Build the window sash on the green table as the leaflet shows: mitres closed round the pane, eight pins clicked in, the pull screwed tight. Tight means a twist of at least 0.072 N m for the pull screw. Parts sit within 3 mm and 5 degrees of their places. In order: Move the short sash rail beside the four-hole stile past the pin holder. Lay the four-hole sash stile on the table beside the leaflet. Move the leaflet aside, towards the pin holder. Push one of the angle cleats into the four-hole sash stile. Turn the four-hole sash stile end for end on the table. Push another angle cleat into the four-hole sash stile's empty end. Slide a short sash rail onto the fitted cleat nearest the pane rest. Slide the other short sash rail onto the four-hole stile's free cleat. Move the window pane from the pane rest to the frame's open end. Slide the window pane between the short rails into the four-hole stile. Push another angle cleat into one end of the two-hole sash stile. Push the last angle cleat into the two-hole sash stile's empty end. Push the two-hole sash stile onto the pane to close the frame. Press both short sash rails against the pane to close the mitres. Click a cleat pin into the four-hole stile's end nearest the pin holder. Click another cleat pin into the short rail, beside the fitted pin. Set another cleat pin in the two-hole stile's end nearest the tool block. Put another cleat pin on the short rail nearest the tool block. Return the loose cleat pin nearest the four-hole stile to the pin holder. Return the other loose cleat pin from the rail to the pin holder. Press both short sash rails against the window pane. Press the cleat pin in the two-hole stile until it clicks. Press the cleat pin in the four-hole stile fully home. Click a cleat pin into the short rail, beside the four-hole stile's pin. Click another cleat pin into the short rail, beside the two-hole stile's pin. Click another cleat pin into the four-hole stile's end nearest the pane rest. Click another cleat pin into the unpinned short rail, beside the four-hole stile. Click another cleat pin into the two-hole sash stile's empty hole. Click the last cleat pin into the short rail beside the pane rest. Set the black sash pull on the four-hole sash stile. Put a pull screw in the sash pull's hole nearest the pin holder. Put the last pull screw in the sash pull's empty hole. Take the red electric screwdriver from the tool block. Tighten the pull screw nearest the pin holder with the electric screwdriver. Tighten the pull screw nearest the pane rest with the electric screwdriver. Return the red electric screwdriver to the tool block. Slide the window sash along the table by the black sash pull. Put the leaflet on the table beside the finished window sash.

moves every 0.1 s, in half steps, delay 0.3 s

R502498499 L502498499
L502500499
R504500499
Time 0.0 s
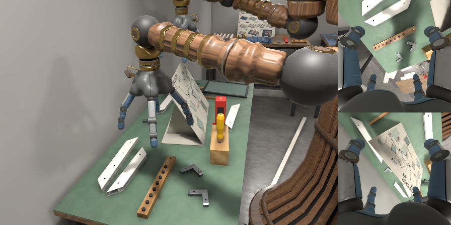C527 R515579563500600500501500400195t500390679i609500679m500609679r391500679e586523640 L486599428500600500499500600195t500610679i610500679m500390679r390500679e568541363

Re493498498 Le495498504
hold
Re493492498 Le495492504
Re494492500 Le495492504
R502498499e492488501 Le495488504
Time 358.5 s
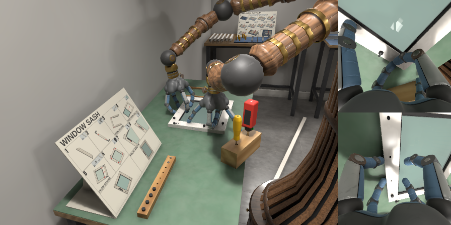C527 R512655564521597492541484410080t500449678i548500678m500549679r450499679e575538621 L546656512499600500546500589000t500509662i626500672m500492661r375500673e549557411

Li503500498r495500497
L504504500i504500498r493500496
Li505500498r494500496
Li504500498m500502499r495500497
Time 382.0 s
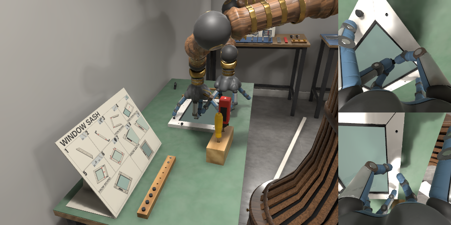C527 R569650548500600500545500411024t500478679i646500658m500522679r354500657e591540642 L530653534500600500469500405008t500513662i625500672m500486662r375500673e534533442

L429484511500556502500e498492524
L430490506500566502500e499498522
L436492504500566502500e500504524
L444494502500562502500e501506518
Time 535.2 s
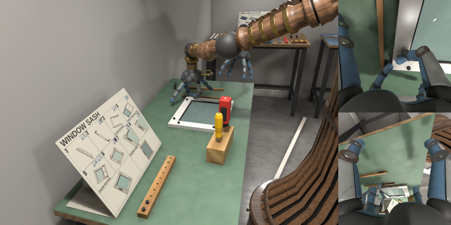C527 R603642647481594471521476405195t500391679i610500679m500610679r390500679e712533671 L529657603500600499552499414016t500516658i643500660m500480663r354500658e559560507

L511480483t500508507
L516484475t500504504e484500471
L514490475t500497497e487498477
L507494486t500494494e498498494
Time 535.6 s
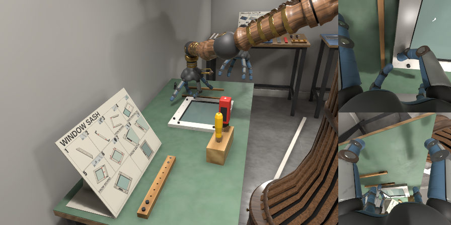C527 R603643647481594471521476405195t500391679i610500679m500610679r390500679e712533671 L529654603500600499552499414024t500524668i643500660m500480663r354500658e558560505

hold
Lt500497497
hold
hold
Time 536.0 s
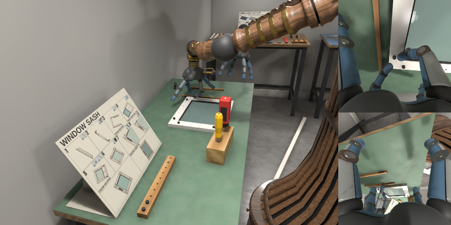C527 R603642647481594472521476405195t500391679i610500679m500610679r390500679e712533671 L531652599500600500552500414022t500522665i643500660m500480663r354500658e555560499

hold
hold
L502508498
L502518498
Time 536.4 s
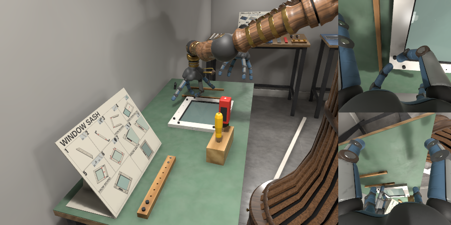C527 R603642647481594471521476405195t500391679i610500679m500610679r390500679e712533671 L531652600500600500551500414020t500520663i643500660m500480663r354500658e555560500

L504520496
L502516496
L502510498
hold
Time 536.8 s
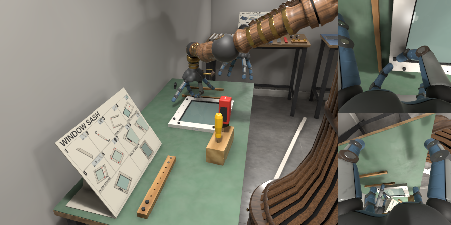C527 R603642647481594471521476405195t500391679i610500679m500610679r390500679e712533671 L531655599500600500552499414020t500520663i643500660m500480663r354500658e556561500

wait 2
Lt500495500i502500498m500505500
hold
Lt500495500m500505500
Lt500495500m500505500
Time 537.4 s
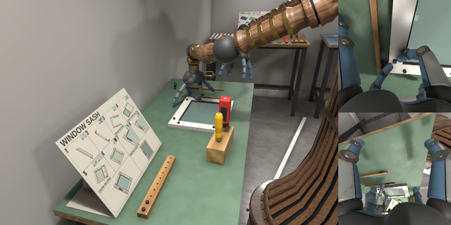C527 R603642647481594471521476405195t500391679i610500679m500610679r390500679e712533671 L531657599500600500552500414020t500520663i643500660m500480663r354500658e557562501

Lt500495500m500505500
Lt500499499m500501499
Li501500499m500502498r503500503
Lr504500504
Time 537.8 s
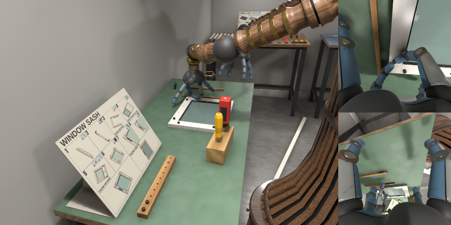C527 R603642647481594471521476405195t500391679i610500679m500610679r390500679e712533671 L531657599500600500552500414009t500514663i642500661m500486663r354500658e557562501

L502496496i499500500m500502498
L502490496
L502486498
L500484498t500498499i503500497
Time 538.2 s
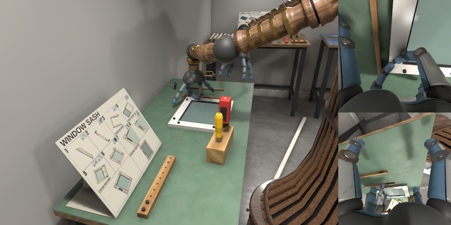C527 R603643647481594471521476405195t500391679i610500679m500610679r390500679e712533671 L531657599500600500552500414008t500514663i641500662m500486663r356500659e557562501

L500478496r500500499
L502466496t500499500i510500491m500501501r494500495
L502468498t500496501m500503501
L502484498m500503501
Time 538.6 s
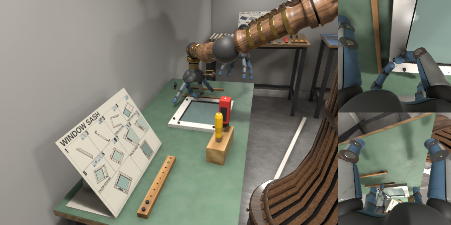C527 R603642647481594471521476405195t500391679i610500679m500610679r390500679e712533671 L531655599500600500551500414006t500513662i636500666m500488661r360500663e556561500

Lt500496500m500504500
Lt500499500m500502500
Lt500499499i505500496m500502499r500500499
Lt500498499i503500497r502500501
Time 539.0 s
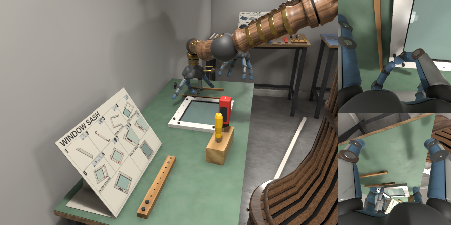C527 R603642647481594471521476405195t500391679i610500679m500610679r390500679e712533671 L531650599500600500552500414000t500509663i639500663m500490663r356500660e554560499

Li501500499r502500502
L502496494t500499499i501500499
L497488478500498500500t500503499m500498499r496500497
L489482455500494500500t500509500i505500496m500492500r495500496
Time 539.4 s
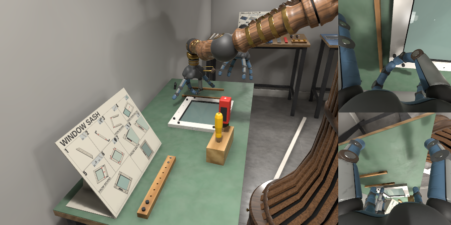C527 R603642647481594471521476405195t500391679i610500679m500610679r390500679e712533671 L531650599500600500552500414000t500508663i641500662m500491663r360500663e554560499

L481486423500488500500t500512500m500489500r495500496
L476496397500484500500i505500496e474518407
L469500384500482500500i504500496e478518397
L468500380500482498500e483518395
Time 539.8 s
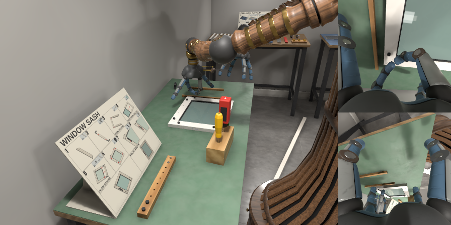C527 R603643647481594471521476405195t500391679i610500679m500610679r390500679e712533671 L530647593500600500554500416007t500514662i641500662m500487662r357500660e552560493

L468502380500482498500e491518396
L468502380498482498500e498516398
L468500378498482498500e502512402
L468500378498482498500e508512401
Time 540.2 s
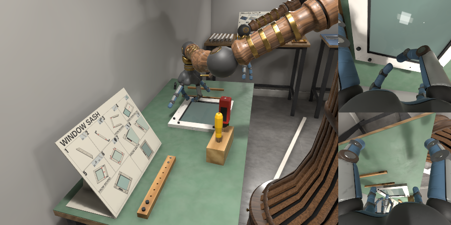C527 R603642647481594471521476405195t500391679i610500679m500610679r390500679e712533671 L523648568500600501565501424021t500520662i645500658m500480663r354500658e547565469

L468500378498482498500e514510405
L468502378498482500500e518508409
L468500378498482500500e520504411
L468500380498482498500e523502416
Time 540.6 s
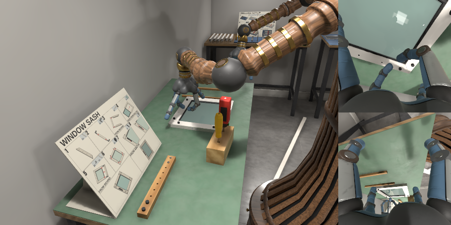C527 R603642647481594471521476405195t500391679i610500679m500610679r390500679e712533671 L515648541500600501575500434021t500520662i646500658m500480663r354500658e548569444

L468500380500482498500e525500420
L468500380500482500500e529498422
L468500380498482500500e532498428
L470500380498482498500e530496434
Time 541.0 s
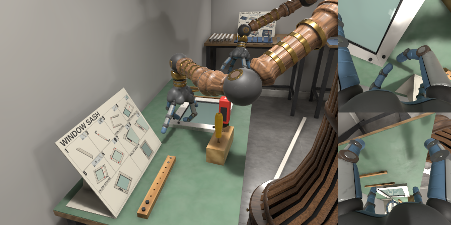C527 R603642647481594471521476405195t500391679i610500679m500610679r390500679e712533671 L508648515500600500583500445021t500520662i646500658m500480663r354500658e553570423

L468500380498482498500e530494436
L468500380498482500500e532494440
L468500380500482500500e533492446
L468500380500482500500e531490450
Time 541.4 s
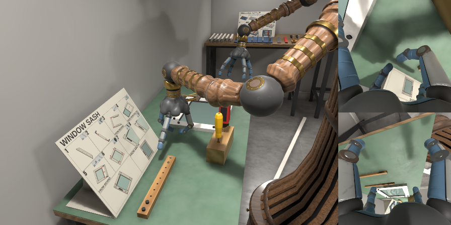C527 R603643647481594471521476405195t500391679i610500679m500610679r390500679e712533671 L501648488500600500590500457021t500520662i646500658m500480663r354500658e561570405

L468500380498482500500e527490456
L468500380498482500500e526490460
L468500380500482500500e524488462
L468500380500482500500e520488469
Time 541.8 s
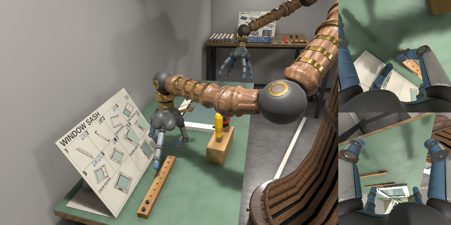C527 R603642647481594471521476405195t500391679i610500679m500610679r390500679e712533671 L493648461500600500595500470021t500520662i646500657m500480663r354500658e569569391

L468500380498482502500e516488473
L468500380498482502500e513486477
L468500380500482500500e507484482
L471500384500482500500e503484486
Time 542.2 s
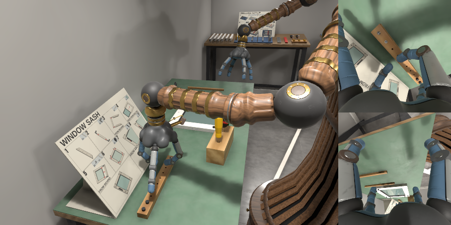C527 R603642647481594471521476405195t500391679i610500679m500610679r390500679e712533671 L486649435501600501599500484021t500520662i646500657m500480663r354500658e574566383

L473508395498484502500e500490494
L479518415498488502500e494494502
L489528453
L497534486498498502500
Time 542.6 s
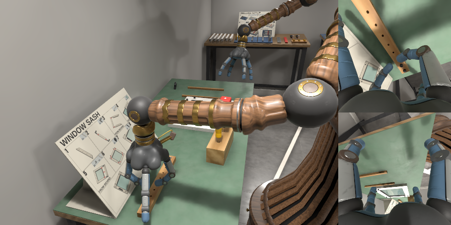C527 R603642647481594472521476405195t500391679i610500679m500610679r390500679e712533671 L479649409501600501600499497021t500520662i646500657m500480663r354500658e577563378

L502530500
L502522502
hold
Lt500501501m500499501
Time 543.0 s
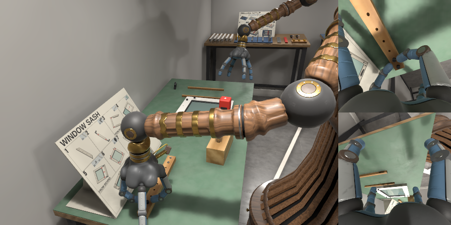C527 R603642647481594472521476405195t500391679i610500679m500610679r390500679e712533671 L476656400500600501600500502021t500520662i646500658m500480663r354500658e576564379

hold
Lt500501502m500499502
Lt500498501m500502501
Lt500496501m500504501
hold
